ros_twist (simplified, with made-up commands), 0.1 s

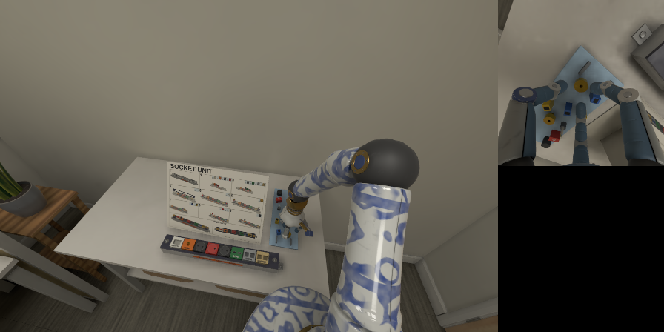R 460 70 56, 0 0 -100, -16 99 0, 38, tips 0 -32 146, 21 12 146, -21 12 146. Base. Camera 22 165 812, 72 12 -69, 16 -99 0

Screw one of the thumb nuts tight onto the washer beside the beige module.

twist: {linear: {x: 0.001, y: -0.004, z: -0.006}, angular: {x: 0.00, y: 0.00, z: 0.00}}
gripper: {position: 0.033}
thumb: {thumb_x: 0.000, thumb_y: 0.020, thumb_z: -0.008}
index: {index_x: -0.036, index_y: -0.024, index_z: -0.014}
middle: {middle_x: 0.036, middle_y: -0.024, middle_z: -0.014}
cmd_vel: {linear: {x: 0.000, y: 0.000}, angular: {z: 0.00}}
